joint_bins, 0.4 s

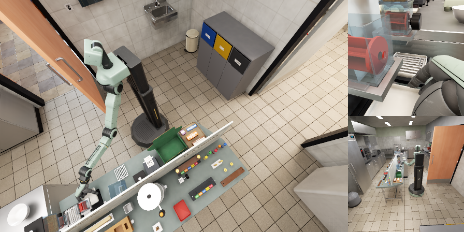R joints -26 41 59 0 -50 50, 803 403 52, 12 57 -81, 98 -21 0, 73, tips 19 -7 149, 20 118 150, 8 54 76, -13 52 68. Torso joints 573. Base. Camera 167 831 1353, -26 -33 -91, -73 68 -4

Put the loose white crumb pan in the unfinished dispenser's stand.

126 132 119 126 133 131 128 128 128 128 128 128 128 128 128 128 128 128 128 128 128 128 128
